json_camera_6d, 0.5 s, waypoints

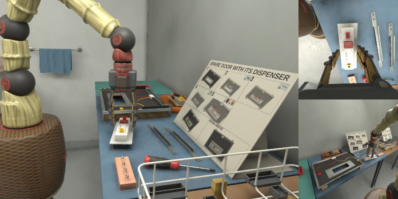R -94 73 797, -3 97 25, 100 2 4, 62. Camera 301, 2 -97 -25
{"arm": {"position": [-0.094, 0.073, 0.797], "rotation": [-0.033, -0.252, 0.967, 0.999, 0.019, 0.039], "gripper": 0.062}}

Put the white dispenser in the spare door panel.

{"arm": {"position": [-0.094, 0.085, 0.800], "rotation": [-0.034, -0.250, 0.968, 0.999, 0.014, 0.039], "gripper": 0.062}}
